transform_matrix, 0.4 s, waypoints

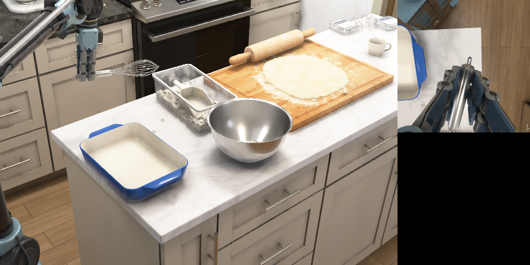R 752 -99 206, -6 10 -99, 86 51 0, 20. Camera -743 -671 1005, 83 12 -55, 14 -99 1
matrix: -0.510 0.858 -0.063 0.752 0.851 0.514 0.105 -0.099 0.122 0.000 -0.993 0.206; gripper: 0.020

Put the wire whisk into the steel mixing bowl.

matrix: -0.266 0.962 -0.060 0.747 0.941 0.272 0.200 -0.194 0.209 -0.004 -0.978 0.228; gripper: 0.001
